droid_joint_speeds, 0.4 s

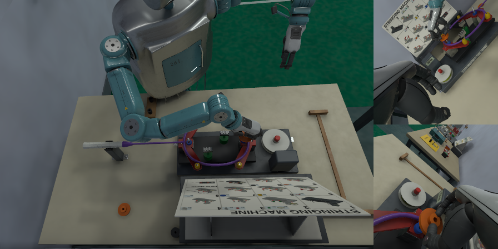R joints 82 21 -66 92 60 -72 19, 570 -8 189, 2 -1 -100, 70 71 1, 9, tips 18 30 106, 18 63 108, 7 45 63. L joints 102 85 -76 125 100 -66 -2, 427 300 265, 0 0 -100, -73 68 0, 37, tips 15 -21 124, 24 -72 125, 6 -73 125. Torso joints 247. Base. Camera 777 -336 972, -43 20 -88, 56 82 -9

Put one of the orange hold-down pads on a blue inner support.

[-0.04, 0.01, -0.02, 0.00, -0.03, 0.04, -0.01, 1.00, 0.000, 0.000, 0.000, 0.000, 0.000, 0.000, 0.000, 0.000, 0.000, 0.00, 0.00, 0.00, 0.00, 0.00, 0.00, 0.00, 0.61, 0.000, 0.000, 0.000, 0.000, 0.000, 0.000, 0.000, 0.000, 0.000, 0.000, 0.000, 0.000, 0.000]
